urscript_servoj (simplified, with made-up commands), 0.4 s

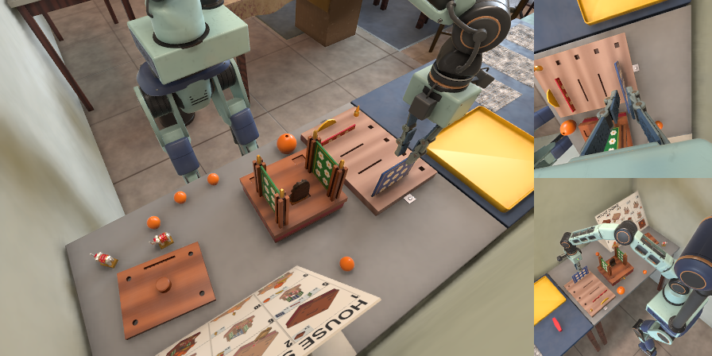R joints -14 56 20 65 -19 62 -56, 608 261 130, 0 0 -100, 100 0 0, 18. Torso joints 383. Base. Camera 804 -210 629, -50 29 -81, 54 84 -4
servoj([-0.2470, 0.9840, 0.3426, 1.1280, -0.3239, 1.0847, -0.9742])
rq_move(222)
set_torso([0.383])
set_base([0.000, 0.000, 0.0000])

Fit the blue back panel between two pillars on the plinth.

servoj([-0.2453, 1.0071, 0.3367, 1.1507, -0.3300, 1.0302, -0.9691])
